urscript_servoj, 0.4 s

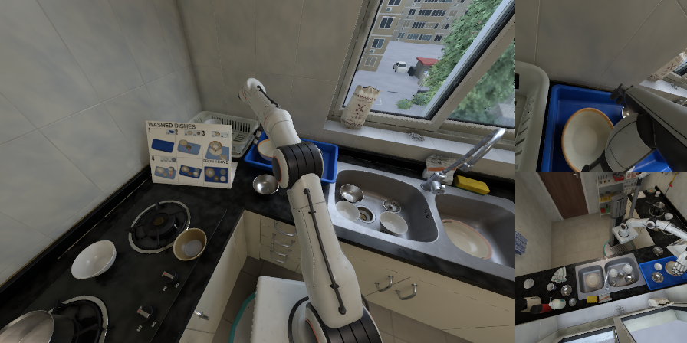R joints -23 49 44 -59 93 48, 797 209 952, -6 6 -100, 67 -74 -8, 136, tips 27 -16 175, 30 184 148, 5 184 149, -18 186 143, -43 176 121. Torso joints 411. Base. Camera 23 168 1480, 70 9 -71, 13 -99 0
servoj([-0.4052, 0.8469, 0.7742, -1.0280, 1.6215, 0.8304])
rq_move(0)
set_thumb([0.027, -0.016, 0.175])
set_index([0.030, 0.184, 0.148])
set_middle([0.005, 0.184, 0.149])
set_ring([-0.018, 0.186, 0.143])
set_little([-0.043, 0.176, 0.121])
set_torso([0.411])
set_base([0.000, 0.000, 0.0000])

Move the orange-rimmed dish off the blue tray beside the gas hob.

servoj([-0.4058, 0.8479, 0.9087, -0.9873, 1.4693, 0.9566])
set_base([0.000, 0.000, 0.0003])
